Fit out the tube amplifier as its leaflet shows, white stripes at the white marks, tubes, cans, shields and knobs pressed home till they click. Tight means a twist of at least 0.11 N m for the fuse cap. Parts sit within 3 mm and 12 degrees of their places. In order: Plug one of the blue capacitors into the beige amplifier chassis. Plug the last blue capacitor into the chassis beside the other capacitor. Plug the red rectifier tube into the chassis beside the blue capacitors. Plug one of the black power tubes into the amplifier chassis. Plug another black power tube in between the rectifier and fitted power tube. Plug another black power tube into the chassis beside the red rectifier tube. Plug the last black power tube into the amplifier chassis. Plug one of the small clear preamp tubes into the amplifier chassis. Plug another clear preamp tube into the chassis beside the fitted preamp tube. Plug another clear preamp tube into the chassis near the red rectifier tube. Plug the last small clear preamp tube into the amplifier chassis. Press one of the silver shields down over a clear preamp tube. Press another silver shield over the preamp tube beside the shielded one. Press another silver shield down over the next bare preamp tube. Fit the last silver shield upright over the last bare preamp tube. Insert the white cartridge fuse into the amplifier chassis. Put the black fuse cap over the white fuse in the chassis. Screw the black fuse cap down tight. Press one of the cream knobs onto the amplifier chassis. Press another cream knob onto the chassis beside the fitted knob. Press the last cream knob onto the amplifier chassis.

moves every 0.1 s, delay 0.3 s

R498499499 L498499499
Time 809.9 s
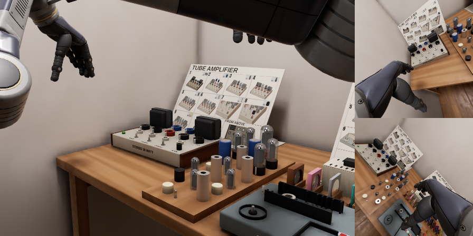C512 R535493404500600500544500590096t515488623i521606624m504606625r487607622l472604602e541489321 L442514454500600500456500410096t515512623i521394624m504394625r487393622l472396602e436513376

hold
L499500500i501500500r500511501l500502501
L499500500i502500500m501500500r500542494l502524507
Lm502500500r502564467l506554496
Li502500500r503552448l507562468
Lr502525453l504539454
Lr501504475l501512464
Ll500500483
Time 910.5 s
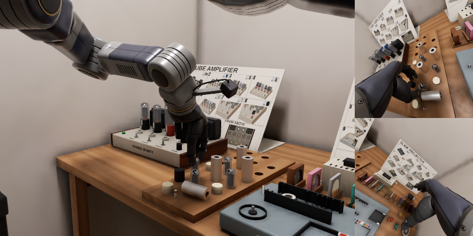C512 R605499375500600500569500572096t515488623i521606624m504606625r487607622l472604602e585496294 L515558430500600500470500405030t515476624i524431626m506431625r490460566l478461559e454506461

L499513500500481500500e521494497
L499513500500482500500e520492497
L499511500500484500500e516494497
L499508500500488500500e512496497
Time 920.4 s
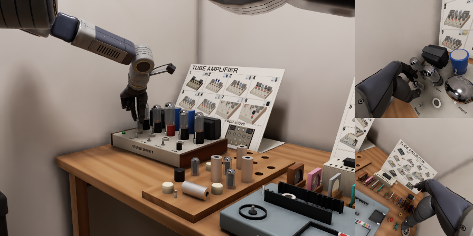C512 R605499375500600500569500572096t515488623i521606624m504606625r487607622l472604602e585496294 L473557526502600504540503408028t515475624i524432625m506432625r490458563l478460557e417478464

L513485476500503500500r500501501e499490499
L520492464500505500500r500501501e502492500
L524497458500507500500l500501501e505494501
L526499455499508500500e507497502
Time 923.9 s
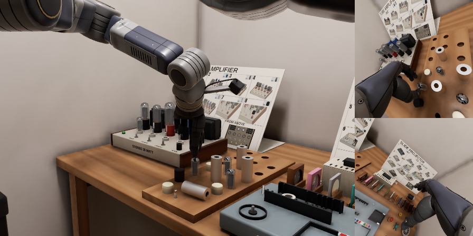C512 R605499375500600500569500572096t515488623i521606624m504606625r487607622l472604602e586496294 L516562451499600500493500400030t514476624i523431625m506431625r490460566l478461560e455484466

L498505499
L499501500
hold
L499499500t501495500i500504500m500504500
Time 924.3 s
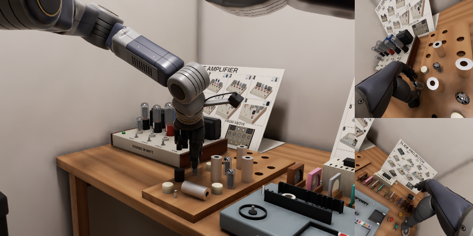C512 R605499375500600500569500572096t515488623i521606624m504606625r487607622l472604602e585496294 L516568451499600500493500400030t514476624i523431625m506431625r490460566l478461560e456486466

Li500505500m500505500
Lt500495500i500505500
Lt500495500i500505500m500505500
Lt500496500i500505500m500505500
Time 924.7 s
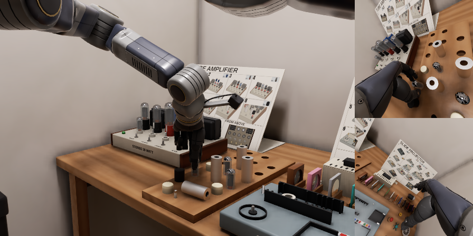C512 R605499375500600500569500572096t515488623i521606624m504606625r487607622l472604602e585496294 L516568451500600500493500400024t515473624i523434625m506434625r490460566l478461560e456486466

Lt500496500i500505500m500505500
Lt500499500i500501500m500501500
Lt501494498i500502499m500501499l500500499
Lt501489496i500503498m500503498r500500497l501499498
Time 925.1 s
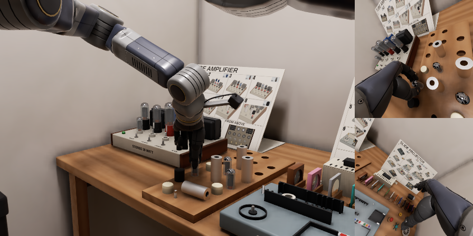C512 R605499375500600500569500572096t515488623i521606624m504606625r487607622l472604602e585496294 L516568451500600500493500400016t515470625i524439626m506439626r490460566l478461560e456486466

Lt501487496i499505498m500505498l501499497
Lt501489497i499506498r500500497
L499499500r500500497l501500498
L499497500r500500497l500500498
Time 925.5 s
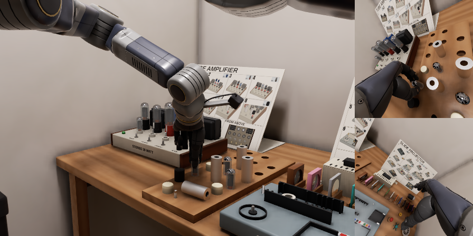C512 R605499375500600500569500572096t515488623i521606624m504606625r487607622l472604602e585496294 L516568451500600500493500400014t515467624i524438625m507438625r490460564l479461558e456486466

L499491500l500500498
L498484501r500500497l500500498
L496475505500498500500
L493468512500497500500r500499497l500499498e485479504
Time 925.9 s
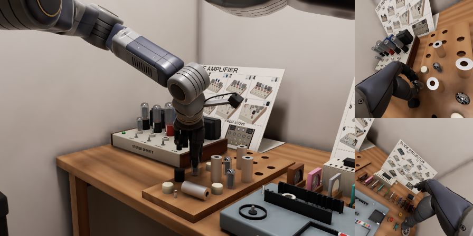C512 R605499375500600500569500572096t515488623i521606624m504606625r487607622l472604602e585496294 L516566451500600500493500400014t515468624i524439625m507439625r490460561l479460555e456485466

Re500500500 L486470525500495500500e475476504
L480476537500492500500e467479503
L476485543500491500500r500499499l500499498e465485501
L475492546500490500500e468491499
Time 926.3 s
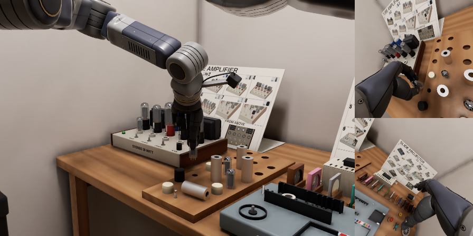C512 R605499375500600500569500572096t515488623i521606624m504606625r487607622l472604602e585496294 L513554458500600501498501400014t515468624i524439625m507439625r490459558l478460553e449477467

L476497547500489500500e473496498
L476499547500489500500m499506497r500499499e475498498
L475499548500489500500e480498497
L475500547501489500500e483498497
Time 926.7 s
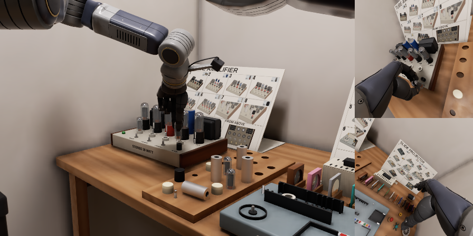C512 R605499375500600500569500573096t515488623i521606624m504606625r487607622l472604602e585496294 L503550478499600500513500401014t515468624i524439625m507439625r490458557l478459551e434472467

L475499546501489500500e488502498
L476499546501490500500e492503499
L478504541500492500500e494505499
L482508533500494499500e499507500
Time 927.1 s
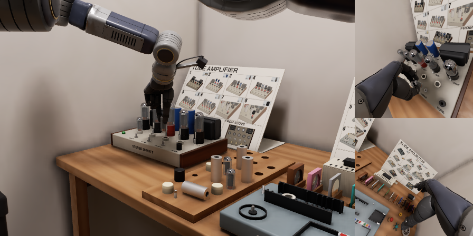C512 R605499375500600500569500572096t515488623i521606624m504606625r487607622l472604602e585495294 L492550499499600500530500405014t515468624i524439625m506439625r490458556l478459551e426472466

L489510521501496499500
L494510510
L498506503
hold
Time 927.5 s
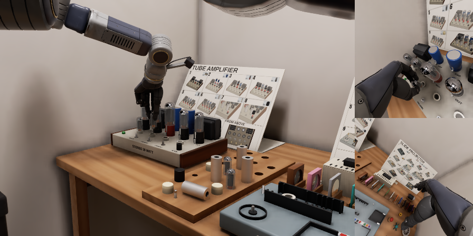C512 R605499375500600500569500573096t515488623i521606624m504606625r487607622l472604602e585496294 L485553514500600500539500408014t515468624i524439625m506439625r490458556l478459551e425474466

hold
hold
Lm500504498r499499499
hold
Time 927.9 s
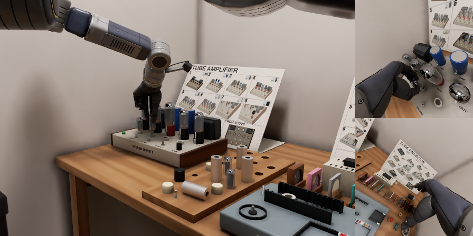C512 R605499375500600500569500572096t515488623i521606624m504606625r487607622l472604602e585496294 L484555516500600500539500408014t515468624i524439625m506439625r490458556l478459551e425476466

L500500498
hold
hold
hold
L499499498501500501500
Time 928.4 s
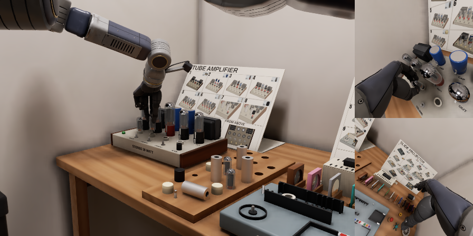C512 R605499375500600500569500572096t515488623i521606624m504606625r487607622l472604602e585496294 L484555515500600500539500408014t515468624i524439625m506439625r490457556l478458551e425476466

L499500498503500501500
L499502498502500501500
L499504498
L499505499
L499505500
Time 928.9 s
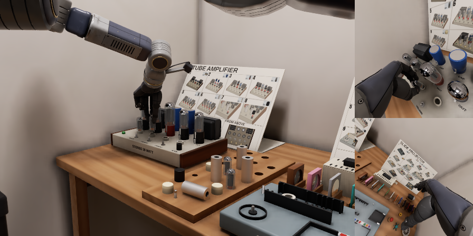C512 R605499375500600500569500572096t515488623i521606624m504606625r487607622l472604602e585496294 L484555515499600503539503408014t515468624i524439625m506439625r490457556l478458551e425476466

L499503500
hold
hold
Lt501487496i498507498m500506498
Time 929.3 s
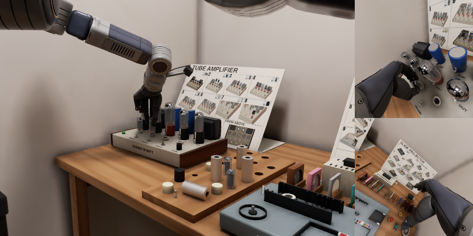C512 R605499375500600500569500572096t515488623i521606624m504606625r487607622l472604602e585496294 L484558515499600502539503408014t515468624i524439625m506439625r490457556l478458551e426477466

L499500499t502478492i498512496m500510496r500500501
L499504499t503475490i498513495m500511495
L500508499t503475490i498514495m499512495
L500509499t503475490
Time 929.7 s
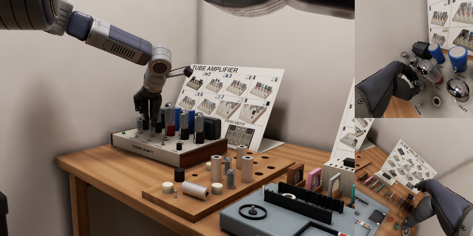C512 R605499375500600500569500572096t515488623i521606624m504606625r487607622l472604602e585496294 L484558515499600503539503408013t515467624i523439625m506439625r490457556l478458551e426477466

L499512499r500500499
L499512499
L499511499
hold
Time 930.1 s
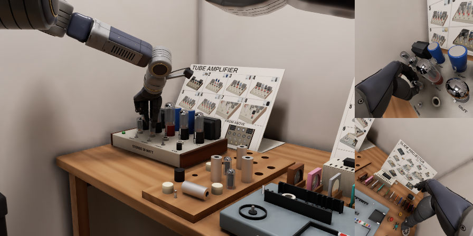C512 R605499374500600500569500572096t515488623i521606624m504606625r487607622l472604602e585496294 L484559515499600504539504408012t514466624i524440625m506440624r490457556l478459551e426479466

hold
L499506499
L499501499e500497500
L499498499e501494501
L499496499e500496500
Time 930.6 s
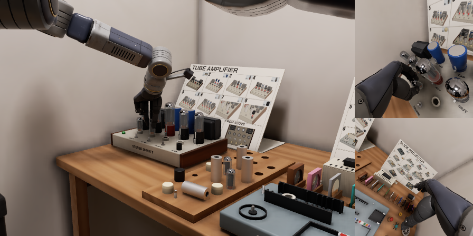C512 R605499375500600500569500573096t515488623i521606624m504606625r487607622l472604602e585496294 L484559515499600503539504408012t514466623i524440625m505439624r490457556l478459551e426479466

hold
L499496499
hold
hold
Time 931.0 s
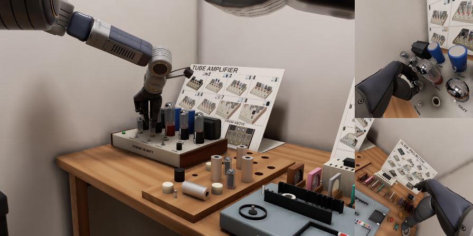C512 R605499376500600500569500573096t515488623i521606624m504606625r487607622l472604602e585496294 L484558515499600502539503408012t514467624i524440625m505440625r490457556l478459551e426477466

Lt502481493i498510497m500509496
Lt501493498i499503499m500503499
Lt500501500i500499500m500499500
Lt500502500i500498500m500498500
Lt500503500i500497500m500497500
Lt500503500i500496500m500496500
Lt500505500i500495500m500495500r500502504l500501504
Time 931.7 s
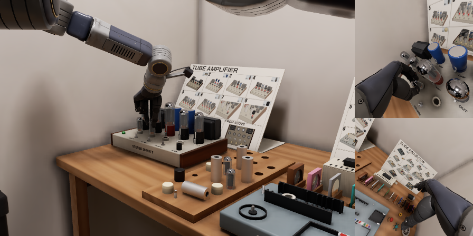C512 R605499375500600500569500572096t515488623i521606624m504606625r487607622l472604602e585496294 L484558515499600503539503408016t514469624i524438625m505438625r490457556l478459551e426477466

Lr500501504l500501503
Li500498500m501498500r500502507l501502506
Lt501501500l501500503
L499498499r500500504l500500503
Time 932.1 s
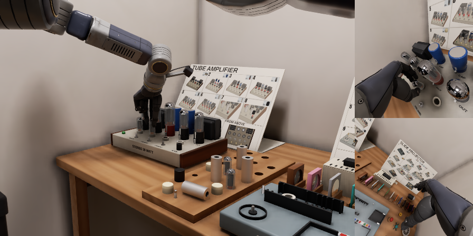C512 R605499375500600500569500572096t515488623i521606624m504606625r487607622l472604602e585496294 L484557515499600503539503408026t514473624i524433626m505433625r490459559l478459553e426477466

L499492499499500499500r500500502l500500502
L500485499498500499500t500501500i500499500m500498500r500500502
L502480496498500499500
L506480490499501500500r500500502l501500501
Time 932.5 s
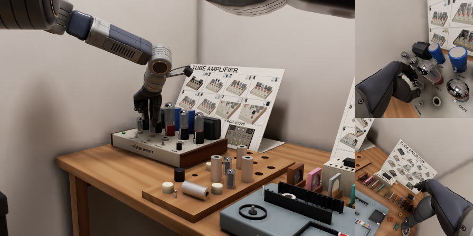C512 R605499375500600500569500572096t515488623i521606624m504606625r487607622l472604602e585496294 L484556515499600502539502408027t515474624i524432626m506432625r490459564l478460557e425476466

L515485480500503500500i500499500e507490501
L524491471500505500500e513492502
L530496465500507500500l500501501e517496503
L532499462500508500500e521501504
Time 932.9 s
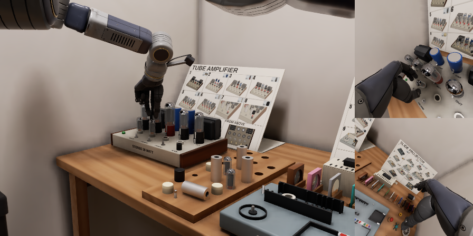C512 R605499375500600500569500572096t515488623i521606624m504606625r487607622l472604602e585496294 L488549510500600500537500407029t515475624i524431626m506430625r490459566l479460559e425472466

L532500461500509500500e523501503
L532500460500509500500e524504503
L532499460499509500500e527504502
L532499461499510500500e529503501
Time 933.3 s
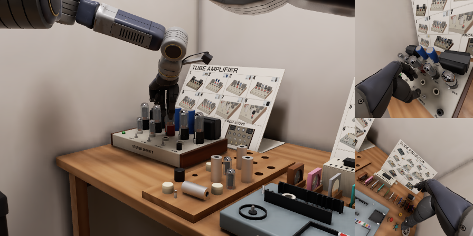C512 R605499375500600500569500572096t515488623i521606624m504606625r487607622l472604602e585496294 L502548494500600501526501403030t515475624i524431626m506430625r490460566l479461560e434471467

L532501461500510500500e533504499
L532500461500510500500e533503498
L532500461500509500500e534504496
L532500461500508500500e536505494
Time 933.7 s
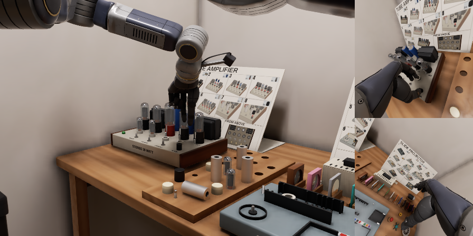C512 R605499375500600500569500572096t515488623i521606624m504606625r487607622l472604602e585496294 L516548476500600500511500401030t515475624i524431626m506430625r490460566l478461560e447473467

L530502462500508500500e535507492
L527507467500506500500e533508491
L519515476499504500500e526511492
L510520486500503499500
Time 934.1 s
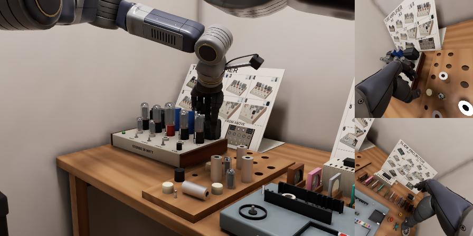C512 R605499375500600500569500572096t515488623i521606624m504606625r487607622l472604602e586496294 L531548459499600501498501400030t515475624i524431626m506430625r490460566l478461560e463475464

L503520494
L499515499
L499507500
L499502500
